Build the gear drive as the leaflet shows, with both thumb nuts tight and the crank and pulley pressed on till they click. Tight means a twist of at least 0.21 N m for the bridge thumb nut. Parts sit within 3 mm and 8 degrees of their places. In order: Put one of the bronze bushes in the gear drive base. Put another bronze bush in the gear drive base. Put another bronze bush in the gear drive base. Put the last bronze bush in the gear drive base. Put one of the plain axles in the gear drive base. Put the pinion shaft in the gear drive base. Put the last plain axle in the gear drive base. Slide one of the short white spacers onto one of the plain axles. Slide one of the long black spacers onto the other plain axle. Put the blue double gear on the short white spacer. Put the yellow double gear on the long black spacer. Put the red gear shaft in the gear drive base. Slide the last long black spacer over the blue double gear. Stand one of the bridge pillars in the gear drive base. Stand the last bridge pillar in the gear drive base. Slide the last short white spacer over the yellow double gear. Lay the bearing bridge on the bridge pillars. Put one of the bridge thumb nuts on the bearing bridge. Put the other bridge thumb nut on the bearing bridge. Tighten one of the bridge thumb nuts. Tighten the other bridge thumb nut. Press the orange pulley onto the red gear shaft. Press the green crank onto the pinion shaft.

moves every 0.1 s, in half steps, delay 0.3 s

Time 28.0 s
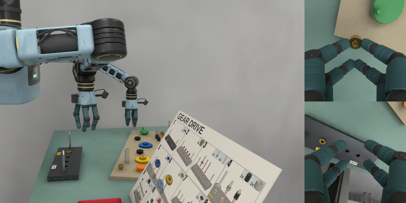C510 R443567481500600500563500422026t519479631i519521631m481521631r481478631e471492412 L474589581500600500525500403013t519515630i519485630m481493628r481505628e404500585

R548528472 L423488354e503504499
R522516486 L421492355499500502500e520504492
L423494354
L421496353
L422498351
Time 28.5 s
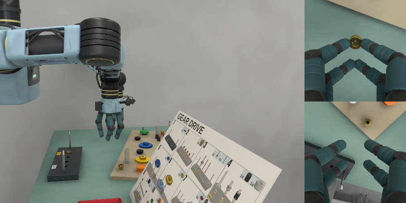C510 R465571469499600500563501422026t519479631i519521631m481521631r481478631e470495396 L458584551501600501525501403013t519515630i519485630m481493628r481505628e398498588

L422500351
L421502353e596510437
L421504353
L421508353
L421512353
